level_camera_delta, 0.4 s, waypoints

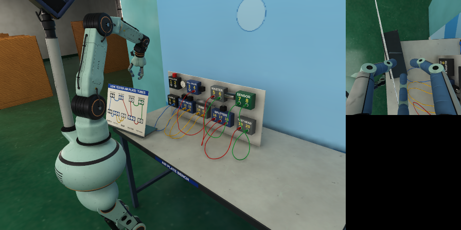R -266 366 1488, -27 91 30, 96 23 18, 35, tips 0 -26 147, 22 13 147, -22 13 147. Base. Camera 738, -3 41 91, 100 7 0

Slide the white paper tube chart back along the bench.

R465508507483452492501i500500500m500500500 B500500500
